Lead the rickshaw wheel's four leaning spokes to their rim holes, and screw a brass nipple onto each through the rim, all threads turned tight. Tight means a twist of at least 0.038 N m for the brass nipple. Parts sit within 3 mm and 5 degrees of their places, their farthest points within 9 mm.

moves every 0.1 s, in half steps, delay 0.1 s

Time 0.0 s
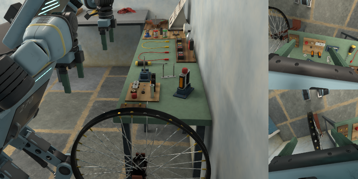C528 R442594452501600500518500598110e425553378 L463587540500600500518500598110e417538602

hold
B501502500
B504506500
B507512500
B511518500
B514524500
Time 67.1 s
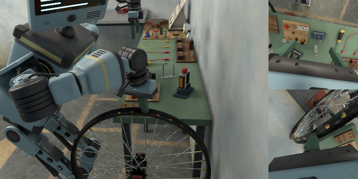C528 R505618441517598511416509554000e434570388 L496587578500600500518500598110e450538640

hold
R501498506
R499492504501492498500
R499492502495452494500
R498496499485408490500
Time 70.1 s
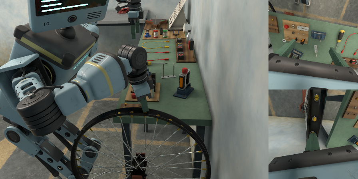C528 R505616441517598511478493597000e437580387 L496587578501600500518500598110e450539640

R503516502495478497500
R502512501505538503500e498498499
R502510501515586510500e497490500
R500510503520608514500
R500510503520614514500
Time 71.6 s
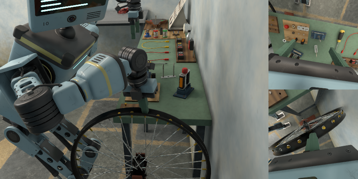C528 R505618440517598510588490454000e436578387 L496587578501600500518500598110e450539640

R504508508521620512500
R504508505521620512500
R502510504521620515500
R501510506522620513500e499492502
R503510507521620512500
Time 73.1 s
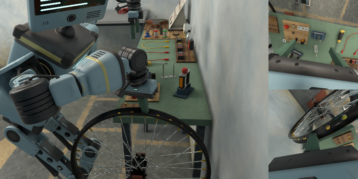C528 R505618440517598510415509552000e435571388 L495587578501600500518499598110e450538640

hold
hold
R501498506
R501492506501492498500
R499492504495452494500
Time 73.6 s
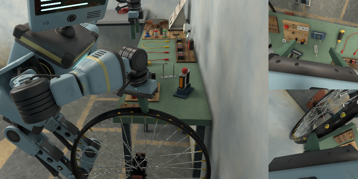C528 R505617441517598510416509553000e435571388 L496587578500600500518500598110e450538640

R498496499486408488500
R500498497482388487500e500508497
R500500500480384486500
R502500501480382486500
R500502500480382486500e503506500
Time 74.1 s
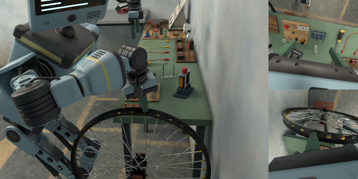C528 R505617441517598511408520467000e435573387 L496587578500600500518500598110e450538640

R500500500480382486500
R500500500480382486500
R500502500480384486500e500504500
R500500500480384486500
R500498500480382486500
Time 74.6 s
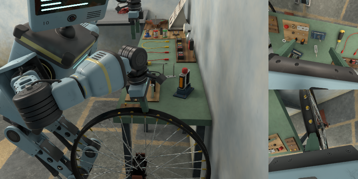C528 R505617441517598511480514403000e436575387 L496587578500600500518500598110e450538640

R500498500480382486500
R500502500482382487500e501506498
R500502500480382486500
R501500498480382486500
R498502499480384486500e500504500
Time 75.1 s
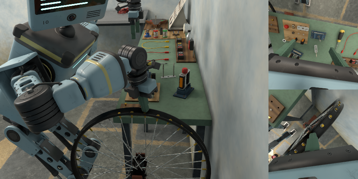C528 R505617441517598511584491447000e436577387 L496587578500600500518500598110e450538640

R500498500480382486500
R500498500480382486500
R502500501482384487500e503506500
R500502500479384488500
R500500500480382486500
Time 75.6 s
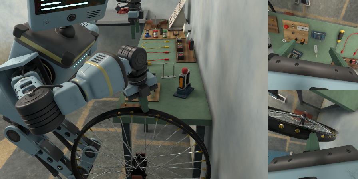C528 R505616441517598511583479552000e437579387 L496587578501600500518500598110e450538640

R500502500480382486500e500504500
R500500500480386486500
R500500500480386486500
R500498500482388487500
R500500500481392489500e502500501
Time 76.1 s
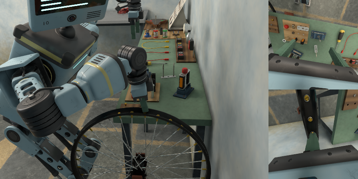C528 R505617441518598511490490599000e437581387 L496587578501600500518500598110e450538640

R502508501486426492500
R503516502495472497500
R502514501507532505500
R502510501515582510500
R502510501518608513500
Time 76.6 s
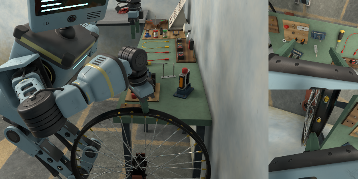C528 R505618441517598511466495594000e437581387 L496587578501600500518500598110e450539640

R500510503520612514500e498496499
R500510503520614514500e497492500 Le500496500
R499510504520614514500e497492500
R499510504520614514500
R501510506520612514500
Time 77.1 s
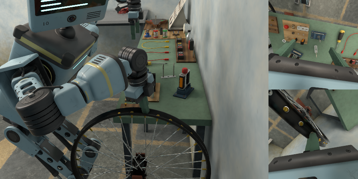C528 R505618441517598511564481575000e437580387 L496588578500600500518500598110e450539639

R501510506520614514500
R499510504520614514500e498498499
R499510504521614512500e496492499
R500510507521614512500
R501508508522614513500
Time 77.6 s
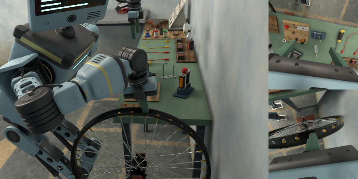C528 R505618440518598510598484490000e436578387 L496587578501600500518499598110e449538639

R501508508521616515500
R501508508521620515500e500496500
R501510506520620514500e497490500
R501510506521618512500e497492500
R501510506522618513500e497500498
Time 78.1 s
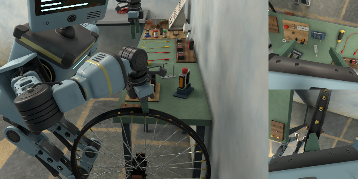C528 R505618441517598510527505404000e436577387 L496587578500600500518500598110e449538640

R501510506522620513500e500498500
R502510504521620515500e500498500
R500510503521620515500e499494502
R501508506521620515500
R501510506521620515500
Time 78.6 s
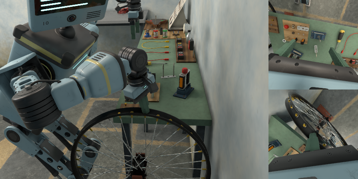C528 R505618441518598511426520436000e435575387 L496587578500600500518500598110e450538640

R501510506520618514500
R499510504520618514500e499490502
R500508507521620515500
R500508507521604512500
R501508508513560506500
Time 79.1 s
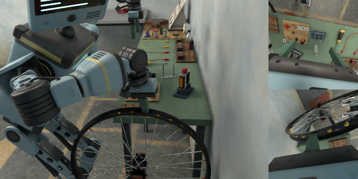C528 R505618440517598510409512539000e435573387 L496587578501600500518499598110e450538639

hold
R501508508502504501500
hold
hold
R500498507
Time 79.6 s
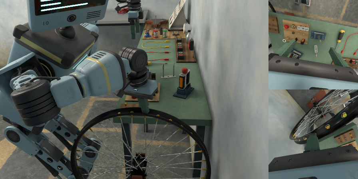C528 R505618440517598510416509554000e435573387 L496587578500600500518499598110e450538640

R498492506501492498500
R499492504495452494500
R498496499485408490500
R500500497482388487500e503506500
R500500500480384486500
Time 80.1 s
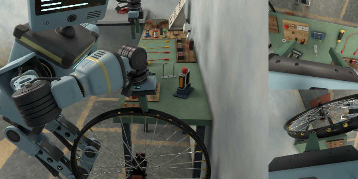C528 R505617441517598511402516511000e435574387 L496587578500600500518500598110e449538640

R502498501480382486500
R500502500480382486500e502502501
R500500500480382486500
R498498499480382486500
R500500500480382486500
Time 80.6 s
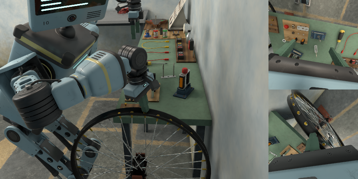C528 R505617441517598511450518416000e436575387 L496587578500600500518500598110e450538640

R500502500480384486500e501508498
R500502500480384486500
R500500500480382486500e500502500
R500500500480382486500
R500498500480382486500
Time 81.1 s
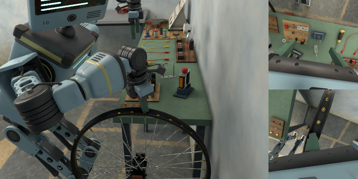C528 R505617441517598511554500416000e436577387 L496587578500600500518500598110e450538640

R500500500480382486500
R500500500480384486500e502500501
R500500500479384488500
R500500500480382486500
R500502500482384487500
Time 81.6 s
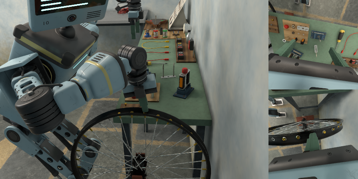C528 R505617441517598511598481510000e437578387 L496587578500600500518500598110e449538640

R501500498482388487500e502500501
R500500500482388487500
R500500500480388486500
R500502500480388486500
R500500500482388487500e502500501
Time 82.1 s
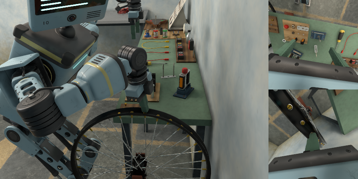C528 R505617441518598511535483592000e437580387 L496587578500600500518500598110e450538640

R500500500481388489500
R500500500480390486500
R502508501485418490500
R503518502493462495500
R503520502503520502500
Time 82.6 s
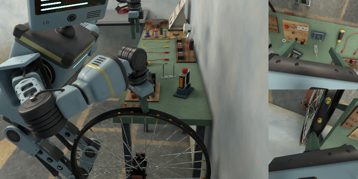C528 R505618441517598511450499586000e438582387 L496587578500600500518500598110e450538640

R502516501513574509500e500498500 Le500502500
R502516501517604514500e500498500
R502516504520612514500e498500499
R502516504520614514500
R501516506521614515500
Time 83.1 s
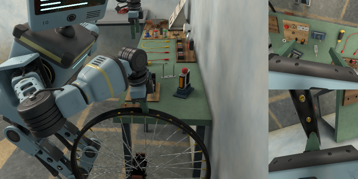C528 R505618441518598510522486596000e437581387 L496587578501600500518500598110e450538640

R503516507521614515500e500500500
R503516507521614512500e499494502
R503516507520614514500
R501516506521614515500
R501516506521614515500
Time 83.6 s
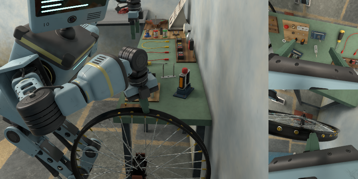C528 R506618441517598510595481526000e437580387 L496587578501600500518500598110e450539639

R500516507521616512500e498498499
R500514510520614514500e498496499
R500514510520614514500e502498501
R500514510521614515500
R501516508522614513500
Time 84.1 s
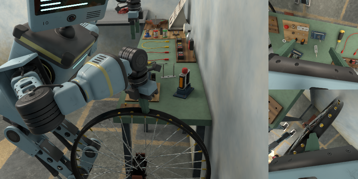C528 R505618441517598510569495428000e437579387 L496587578500600500518499598110e450538640

R500516507521614512500e498498499
R500516507521616515500e497490500
R500516507521618515500
R500516507521620515500
R500516507521620515500
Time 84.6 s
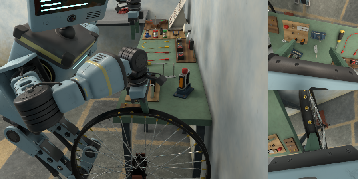C528 R505618441518598510471515406000e436577387 L496587578501600500518500598110e450539640

R501516508522620513500
R501516508521620515500e500496500
R500516507523620516500e499490502
R500516507523622516500
R500516507521620515500
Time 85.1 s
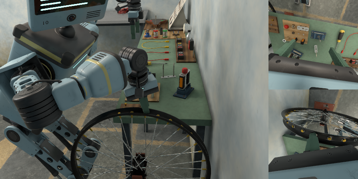C528 R506618440518598510403519487000e436575387 L496587578500600500518499598110e450538640

R500516510521616515500
R500514510516582509500
R502514511509536504500
hold
hold
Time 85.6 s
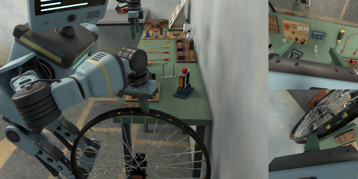C528 R505618440518598510416510554000e435575387 L496587578501600500518500598110e450538640

R499504509
R497494508502492501500
R498492506493452495500e499492502
R500494500485410490500
R498498499482388487500
R498500499482384487500
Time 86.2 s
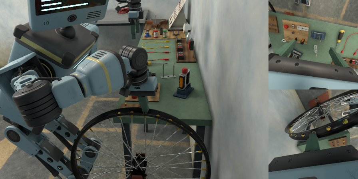C528 R505617441517598511403514521000e436574388 L496587578500600500518500598110e449538640

R500502500480384486500e500508497
R502502501482390487500
R502510501489430492500
R504520501497482498500
R504518501508544506500e498500499
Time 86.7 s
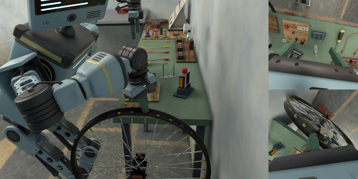C528 R505618441517598511429520433000e436577387 L496587578500600500518500598110e450538640

R503516502516594512500e499492502
R502516504520616514500
R501516506520618517500
R500516507521620515500
R501514508520612514500
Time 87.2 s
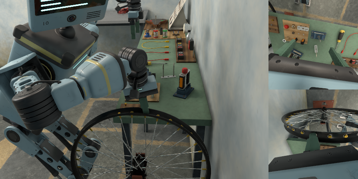C528 R505618440518598511402517503000e436575387 L496587578501600500518500598110e450538639

R499502509513570509500
R497492508507528505522e497490500
R496480502e493484500
R493474495
R496482495
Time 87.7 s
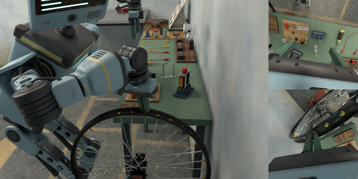C528 R505617441517598511416509554006e435573387 L496587578500600500518500598110e449538640

hold
hold
hold
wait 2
R498492499500498500500
R499482502497494500500
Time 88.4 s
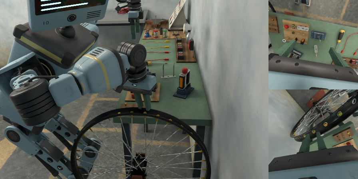C528 R504614441517598511416508554022e435572387 L496587578500600500518500598110e450538640

R500480510490482500500
R502482521480464501500
R507486532469444505500
R510488541461430510500
R511488544462428512500
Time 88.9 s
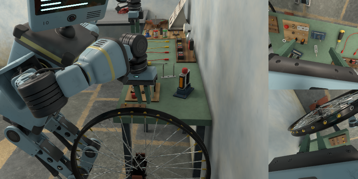C528 R505609444514599501405513529022e441568392 L496587578500600500518500598110e450538640

R510488539468436514500e552468558
R508492527478454511500
R504496515487472508500
R501500506494486505500
R500500503
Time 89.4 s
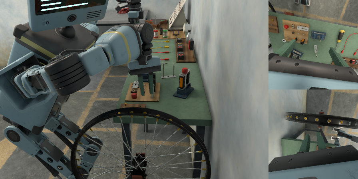C528 R507607453508598480403503477022e453562405 L496587578500600500518500598110e450538640

hold
hold
hold
B495504500
B485510500
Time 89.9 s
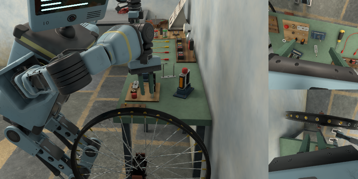C528 R507607454507598480403502475022e454562406 L496587578500600500518500598110e450538640

B475517499
B466524499
B458529499
B454532500
B452533500
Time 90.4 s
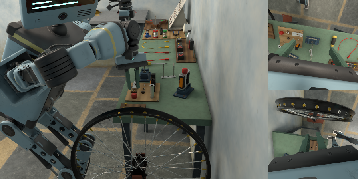C528 R492607468507598480403502475022e441562418 L482587592500600500519499598110e437538652

B452533499
B455531499
B460528499
B467523499
B476517499
